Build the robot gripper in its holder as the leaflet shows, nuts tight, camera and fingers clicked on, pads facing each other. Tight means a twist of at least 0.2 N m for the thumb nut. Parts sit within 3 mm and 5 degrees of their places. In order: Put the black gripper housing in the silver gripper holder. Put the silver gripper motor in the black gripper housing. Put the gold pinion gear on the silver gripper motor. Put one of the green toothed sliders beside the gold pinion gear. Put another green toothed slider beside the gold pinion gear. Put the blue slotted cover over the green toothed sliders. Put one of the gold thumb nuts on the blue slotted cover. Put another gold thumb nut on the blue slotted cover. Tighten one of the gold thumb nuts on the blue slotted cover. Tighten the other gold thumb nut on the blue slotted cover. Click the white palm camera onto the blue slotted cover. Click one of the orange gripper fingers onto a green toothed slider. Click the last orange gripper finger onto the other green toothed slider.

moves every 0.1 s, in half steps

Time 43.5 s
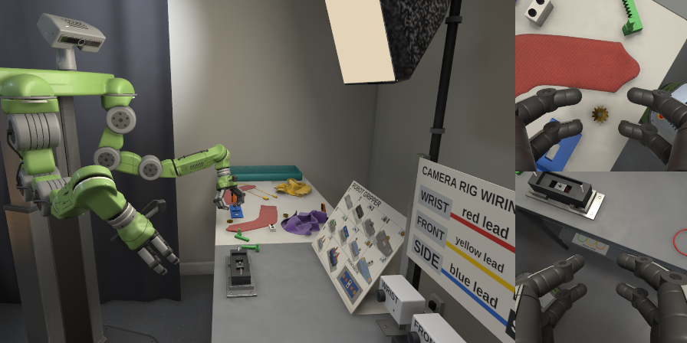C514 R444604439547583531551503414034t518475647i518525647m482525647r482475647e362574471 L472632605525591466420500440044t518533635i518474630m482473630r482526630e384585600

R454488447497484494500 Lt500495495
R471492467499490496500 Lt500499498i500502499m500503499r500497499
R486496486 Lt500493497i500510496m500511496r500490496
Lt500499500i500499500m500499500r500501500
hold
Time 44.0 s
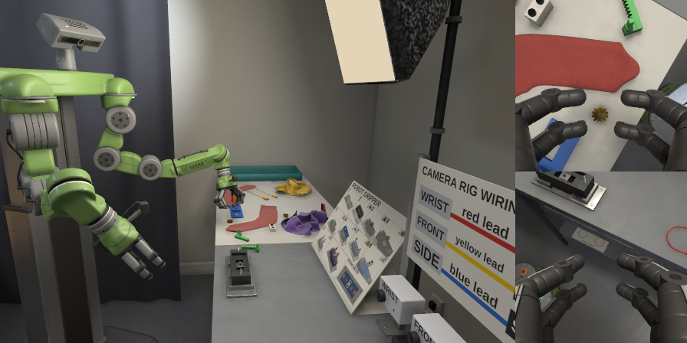C514 R438602431547582534558500419034t518475647i518525647m482525647r482475647e361572466 L472632605525591466420500440034t518526630i518476629m482477629r482523629e384585600

hold
Li500497501m500497501r500503501
hold
R499500501 L498500504
hold
hold
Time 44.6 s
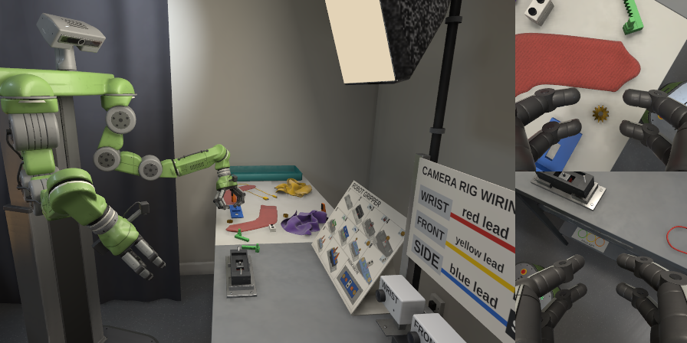C514 R438602431547582534558500419034t518475647i518525647m482525647r482475647e361572466 L472632606525591466420500440040t518528631i518472630m482472630r482528630e384585600

R499498501
hold
L497502500
L499518499
L500536497
L500548497
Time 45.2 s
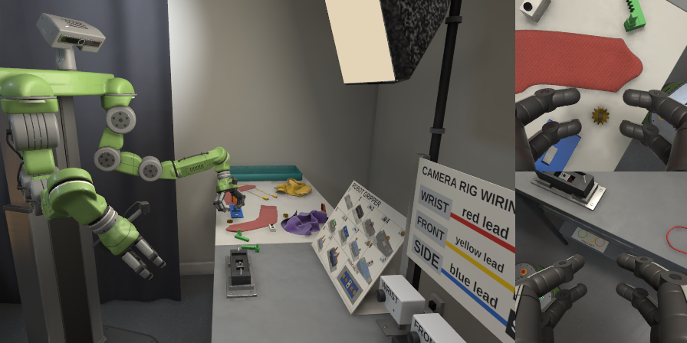C514 R438602431547582534558500419034t518475647i518525647m482525647r482475647e361572466 L472636605525591466420500440040t518528631i518472630m482472630r482528630e384586600

L500550500
L499544501
L497534500
L497524500
L497518500t500496500i500503500m500503500r500498500
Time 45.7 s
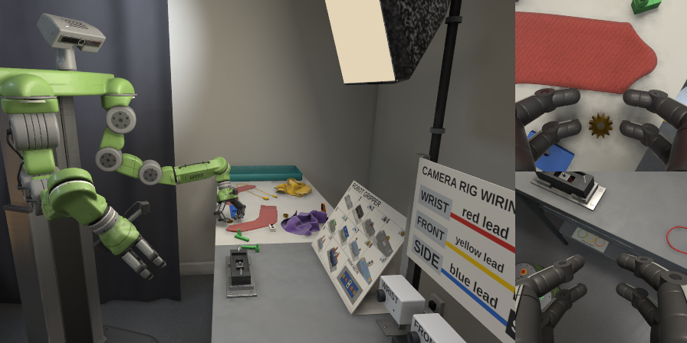C514 R438602431547582534558500419034t518475647i518525647m482525647r482475647e361572466 L472647605525591466420500440040t518528631i518472630m482472630r482528630e384590600

Lt500490500i500508500m500508500r500492500
L499502501t500489500i500512500m500512500r500488500
Lt500499499i500503499m500503499r500497499
L499500501500498500500t500497497i500507496m500507496r500493496
Lt500494496i500510494m500511494r500489494
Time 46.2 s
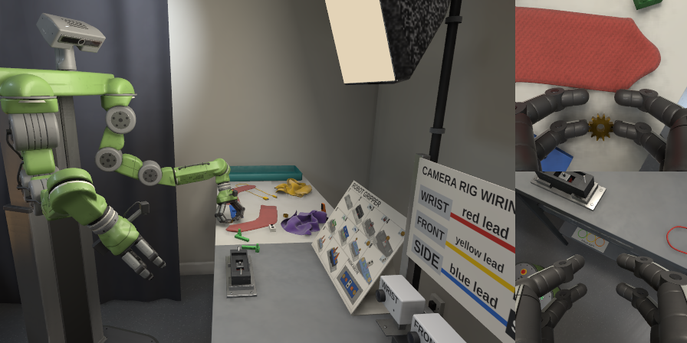C514 R438602431547582534558500418034t518475647i518525647m482525647r482475647e361572466 L472648605525591467420500440023t518520630i518481629m482480629r482520629e384591600

L500498500500500500500t500492496i500511494m500512494r500488494
Lt500493498i500509497m500513495r500487495
hold
hold
Lt500500501i500500501m500512495r500488495
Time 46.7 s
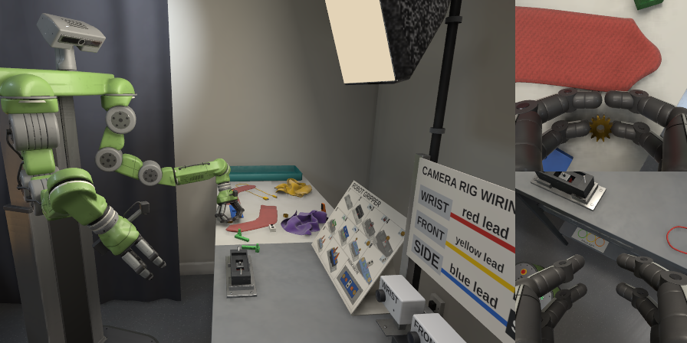C514 R438602431547582534558500419034t518475647i518525647m482525647r482475647e361572466 L472648605525591467420500440002t518510626i518493624m482481629r482519629e384591600

Lt500502501i500497502m500510496r500490496
Lt500506504i500491506m500503501r500497501
Lt500505504m500504502r500496502
Li500494504
Lm500505500r500495500
L497498500r500494499
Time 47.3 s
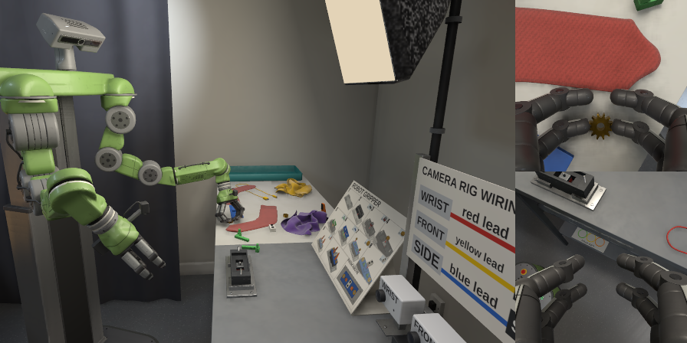C514 R438602431547582534558500419034t518475647i518525647m482525647r482475647e361572466 L472648605525591467420500440016t518516631i518484630m482481632r482519632e384591600

L497474500m500506499
L500442497m500507498r500493498
Re503508497 L502414487501498501500m500507497e506476497
L501404472501494504500m500508496r500492497
L508416445501488507500r500492496
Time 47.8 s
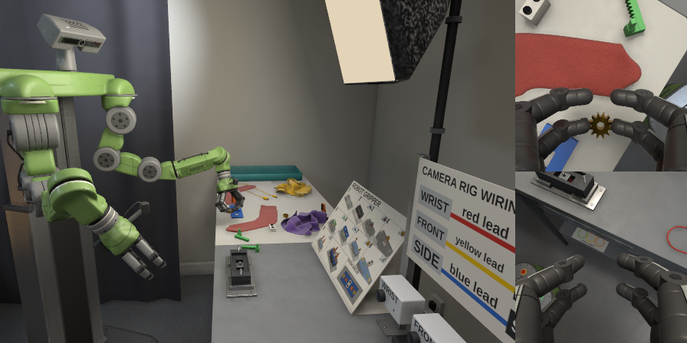C514 R438602431547582534558500418034t518475647i518525647m482525647r482475647e361573466 L473632602525591468421500438016t518516631i518484630m482481633r482519633e384586599

L514438417503482509500m500508496
L516466401504478510500m500509495r500491495
L516484393505476511500
L518494391505474509500r500491495
L518496391504476507500m500510494
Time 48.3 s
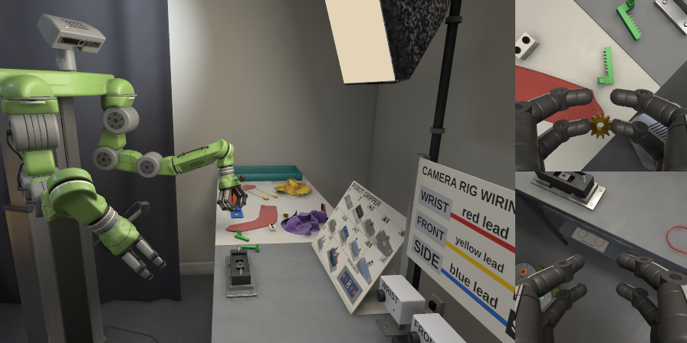C514 R438602431547582534558500418034t518475647i518525647m482525647r482475647e361573466 L478623576522595478436497423016t518516631i518484630m482482632r482518632e388579591

L516496390503476503500r500490495
L515494391503476500500m500511494
L515496391503476500500r500489494
L516496393503476497500m500511494
L518496391502478496500m500512494
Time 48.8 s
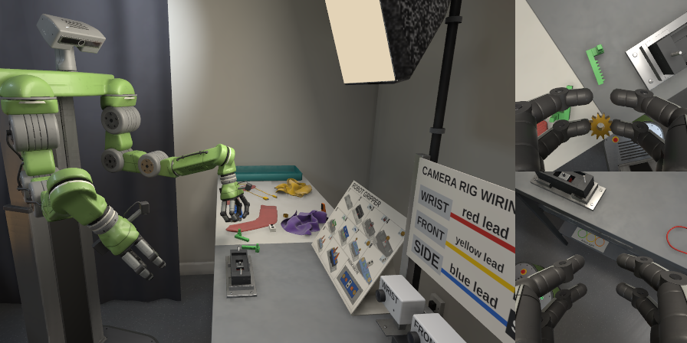C514 R438602431547582533558500418034t518475647i518525647m482525647r482475647e361573466 L483622546524596487455499411016t518516631i518484630m482482631r482518631e396576580

L516496393500478494500r500488494
L516496393499480490500m500512493r500488493
L516496393497480489500m500513493
L516496393495480489500r500487493
L515498394496482487500
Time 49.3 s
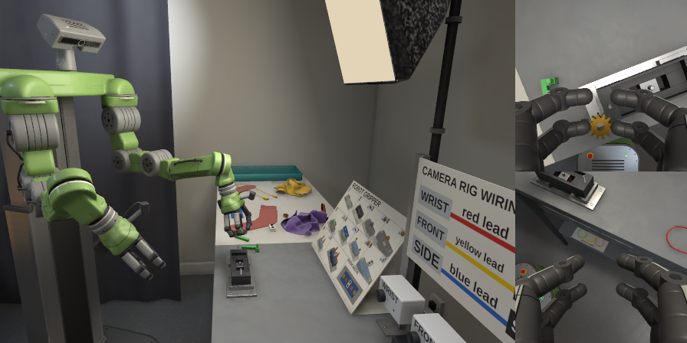C514 R438602431547582534558500418034t518475647i518525647m482525647r482475647e361573466 L488622519532594492472501404016t518516631i518484630m482482631r482518631e403571564

L515504400496482487500m500514493
L513512413495484489500m500514492r500486493
L510530446495490491500m500515492
L502544482
L500532503r500485492
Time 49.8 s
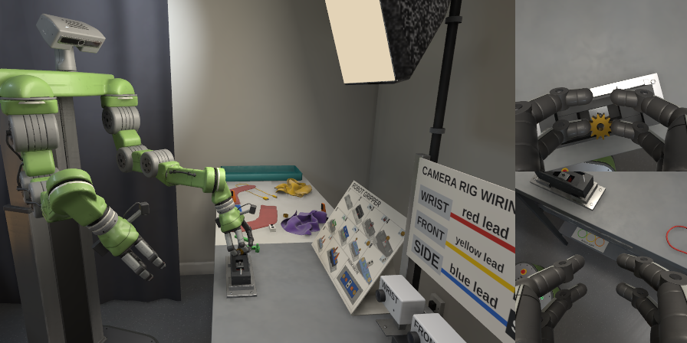C514 R438602431547582534558500418034t518475647i518525647m482525647r482475647e361573466 L492627497540591495486501401016t518516631i518484630m482482631r482518631e408569551

L500510506m500516492
Lm500516491r500484492
hold
Lm500517491
Lr500483491
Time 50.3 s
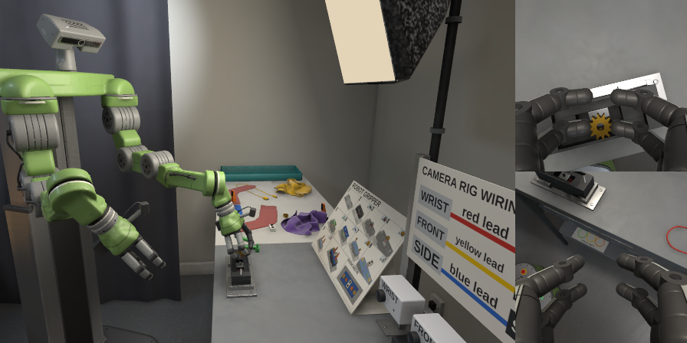C514 R438602431547582534558500419034t518475647i518525647m482525647r482475647e361573466 L492630497541591494485500401016t518516631i518484630m482482631r482518631e407570552

L500498506
Lm500518490
Lr500482491
hold
Lm500519490r500482490
Lr500481490
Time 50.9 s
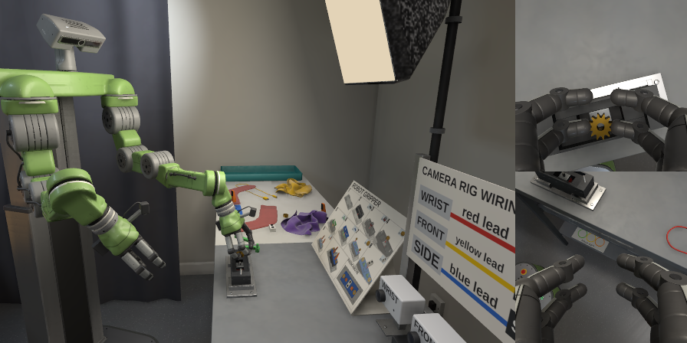C514 R438602431547582534558500419034t518475647i518525647m482525647r482475647e361573466 L492629497541591494485500401016t518516631i518484630m482482631r482518631e407570552

L497506503m500519489
L497520503
L497526503m500520489r500480489
L500520503503500500500
L500514503m500520488
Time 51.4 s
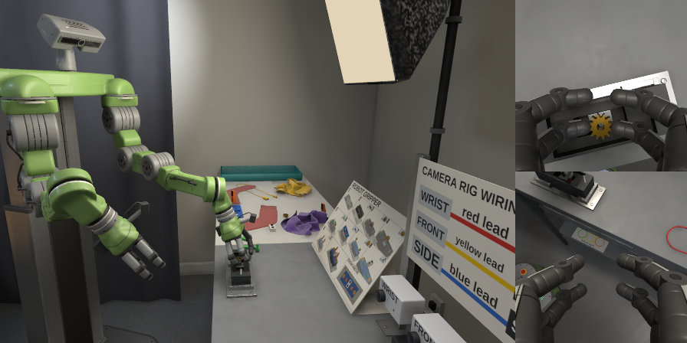C514 R438602431547582534558500418034t518475647i518525647m482525647r482475647e361573466 L492634498541591495485501401016t518516631i518484630m482482631r482518631e408571551

L499508501m500521488r500479489
L497510503
L497512503r500479488
L497510503m500522487r500478488
hold
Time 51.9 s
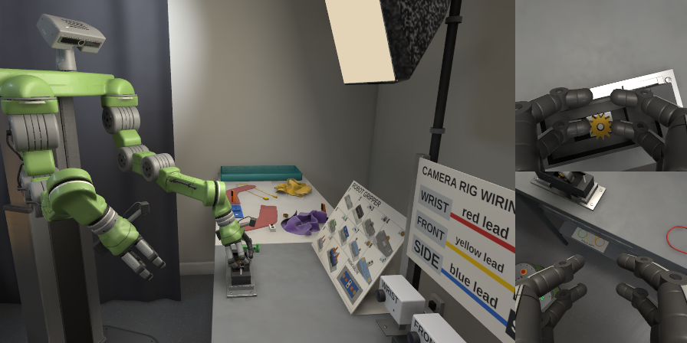C514 R438602431547582534558500419034t518475647i518525647m482525647r482475647e361573466 L492638497541591495485501401016t518516631i518484630m482482631r482518631e408572551

Lr500478487
hold
Lm500523486r500477487
Lt500506500i500494500m500517488r500483488
Lt500512501i500488500m500511489r500490490
Lm500509490r500492490
L500498503m500507491r500493491
Lm500506494r500495494
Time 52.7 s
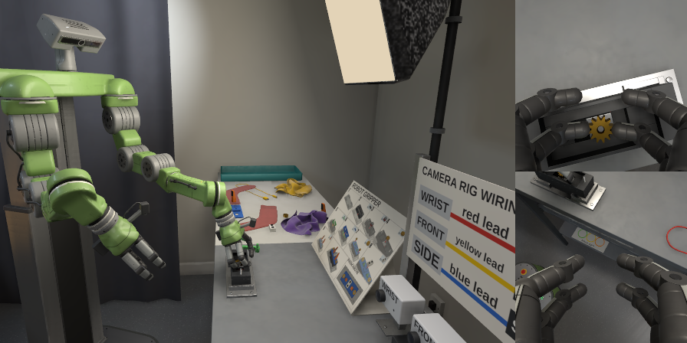C514 R438602431547582534558500419034t518475647i518525647m482525647r482475647e361573466 L492638497541591495485501401038t518527632i518473630m482481627r482519627e408572551

Lm500504496r500496496
Lt500500499m500503498r500497498
Lm500501499r500499500
L497498503m500500501r500500501
Lm500498501r500502502
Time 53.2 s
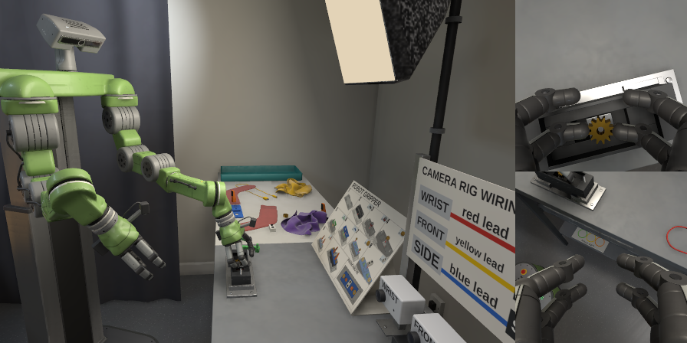C514 R438602431547582534558500418034t518475647i518525647m482525647r482475647e361573466 L492638497541591495485501401040t518528631i518472630m482481626r482520626e408572551

Lm500497502r500503502
Lm500495503r500505503
Lm500494504r500506503
Lm500494503r500505503
hold
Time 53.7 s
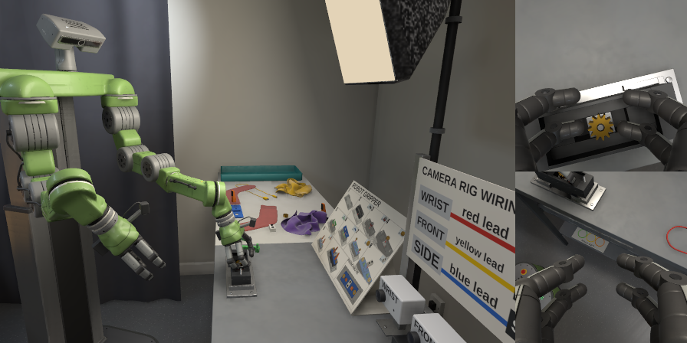C514 R438602431547582534558500418034t518475647i518525647m482525647r482475647e361573466 L492638497541591495485501401040t518528631i518472630m482475630r482525630e408572551

Lr500502501
Lr500501500
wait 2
L499470501
L500442506t500497500i500503500m500503500r500497500
L505430526497500497500t500495500i500505500m500505500r500495500
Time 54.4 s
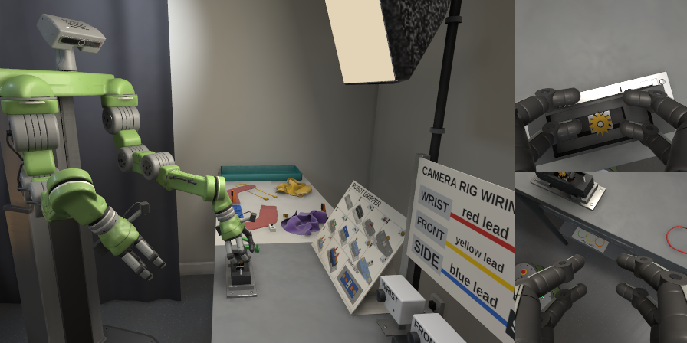C514 R438602431547582534558501419034t518475647i518525647m482525647r482475647e361573466 L492632498541591495485501401039t518527631i518473630m482472631r482527631e408570552

L513436548497500494500t500495500r500495500
L522458575497498491500i500505500m500505500r500495500
L529486594497496489500t500498500i500504500m500505500r500496500
L532502603499496487500t500498500
L533502604499498487500t500497500i500502500m500502500r500498500
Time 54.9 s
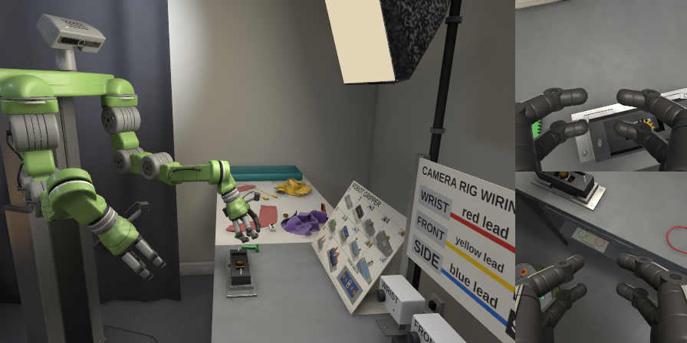C514 R438602431547582534558501419034t518475647i518525647m482525647r482475647e361573466 L499623518549587493487500401026t518522631i518479630m482480630r482520631e403575564

L532502603499498487500t500500499i500503499m500503499r500497499
L529504597499496487500t500497498i500507497m500507497r500492497
L521512571499496490500t500500499i500501500m500501500r500499500
L512520544499498493500t500499501i500498501m500498501r500502501
L505514523
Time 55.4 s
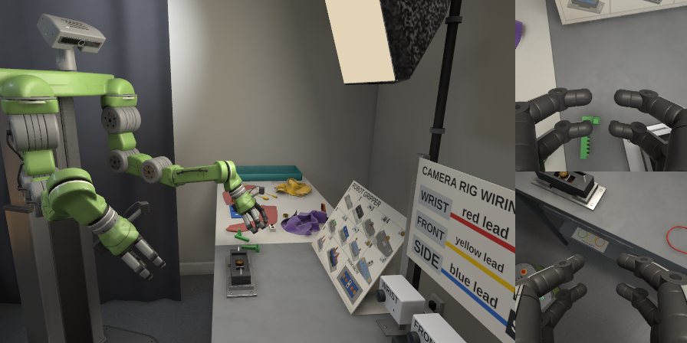C514 R438602431547582534558500418034t518475647i518525647m482525647r482475647e361573466 L506626539557582493489499401021t518520630i518483630m482483630r482517630e399581575

hold
hold
L497500500
hold
hold
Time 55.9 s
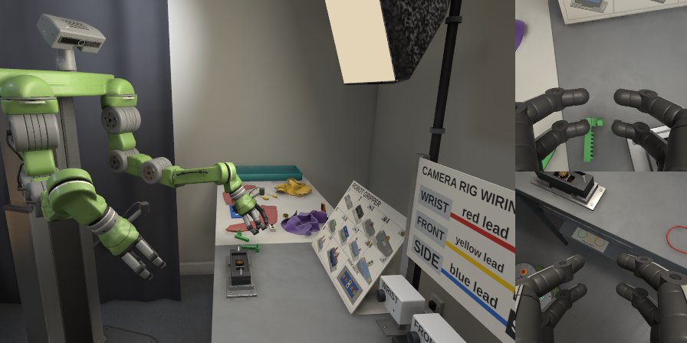C514 R438602431547582534558500419034t518475647i518525647m482525647r482475647e361573466 L506626539557582493489500401023t518519631i518481630m482481630r482519631e399581575

L500518503
L500538503
L497550503503500500500
L499550501
L499544501
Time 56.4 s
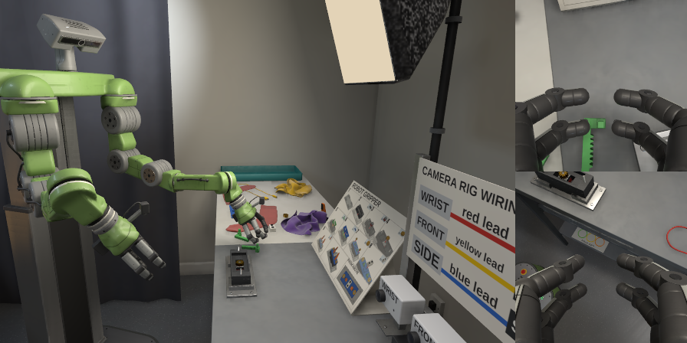C514 R438602431547582534558500418034t518475647i518525647m482525647r482475647e361573466 L506635540557582495489501401023t518519631i518481630m482481630r482519631e399584575

L497534503
L497524503
L497516503t500497500i500502500m500503500r500497500
L497510503t500494500i500505500m500505500r500495500
Lr500495500
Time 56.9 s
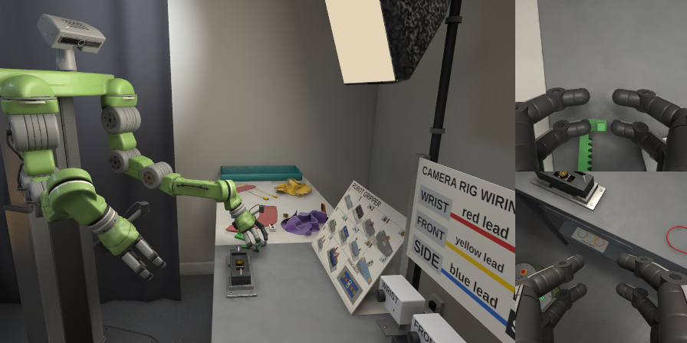C514 R438602431547582534558500418034t518475647i518525647m482525647r482475647e361573466 L506643540557582495489501401019t518517631i518482630m482483630r482517631e399586575

Lt500496500i500505500m500505500r500495500
Lt500497500i500505500m500505500r500495500
Lt500497500i500505500m500505500r500495500
Lt500497500i500505500m500505500r500495500
Lt500496500i500505500m500502500r500498500
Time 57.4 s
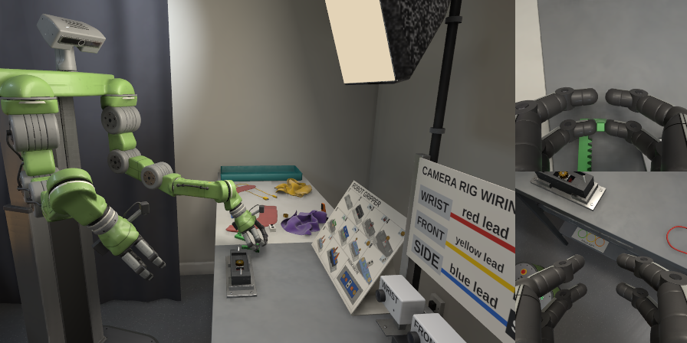C514 R438602431547582534558500418034t518475647i518525647m482525647r482475647e361573466 L506643540557582494489501401007t518511631i518489630m482489631r482511631e399586575

Li500505500m500500499r500500499
Lt500496500i500505500m500500499
Lt500496499
Lt500499499i500502499m500504499r500496499
Lt500500498i500502498m500504498r500495498
L499494501
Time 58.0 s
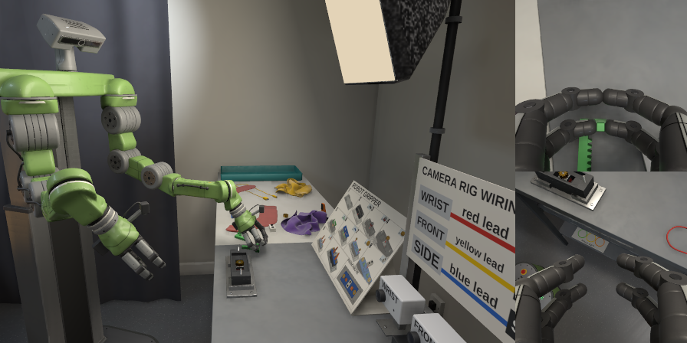C514 R438602431547582534558500419034t518475647i518525647m482525647r482475647e361573466 L506643540557582495489501401000t518508630i518494630m482489631r482511631e399586575

L499472501
L499446501
L497422497500502500500
L496410490501508501500
L491414473501520504500r500496498
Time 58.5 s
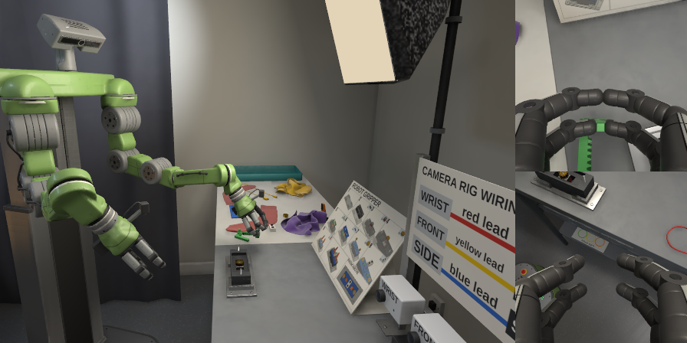C514 R438602431547582534558500419034t518475647i518525647m482525647r482475647e361573466 L505625538557582492484501401000t518508630i518495630m482489631r482511631e399582575

L484432457501532507500
L480460442503544509500
L477482430504552510500
L475494422503558509500
L475496419501560507500
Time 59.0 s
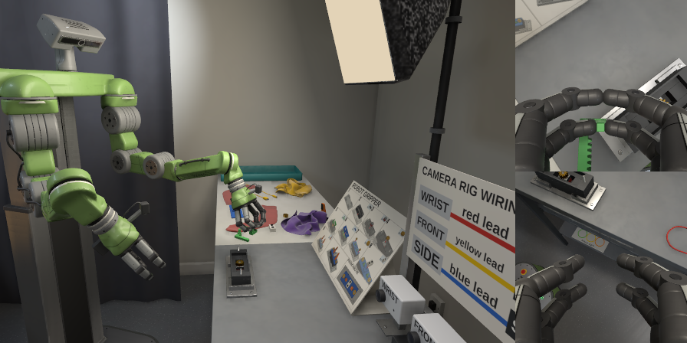C514 R438602431547582534558500418034t518475647i518525647m482525647r482475647e361573466 L500618521544586474447502415000t518508630i518495630m482489631r482511631e404575571

L473496420498560507500
L473494420496560504500
L473496420493560501500
L473498420490560498500
L475498425489556497500
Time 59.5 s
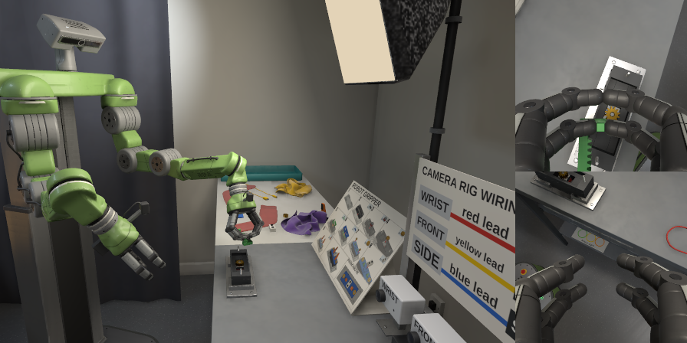C514 R438602431547582534558500418034t518475647i518525647m482525647r482475647e361573466 L492618496519585451408498461000t518508630i518495630m482489631r482511631e412570564

L476498432489552497500
L480506444492544497500
L484516457493532498500
L491532476496518498500
L496540493
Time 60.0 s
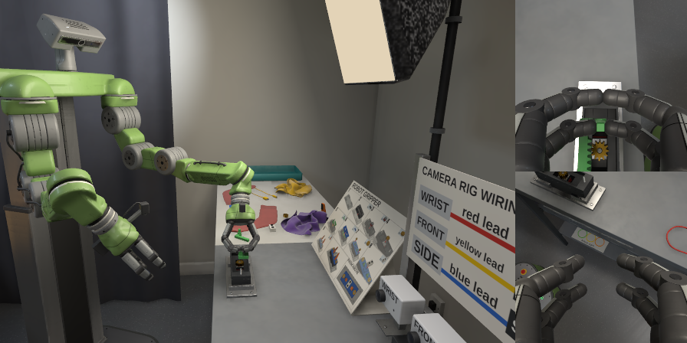C514 R438602431547582534558500418034t518475647i518525647m482525647r482475647e361573466 L489622483505582443401499489000t518508630i518495630m482489631r482511631e418567558

L497528503
hold
hold
hold
L499514501503500500500
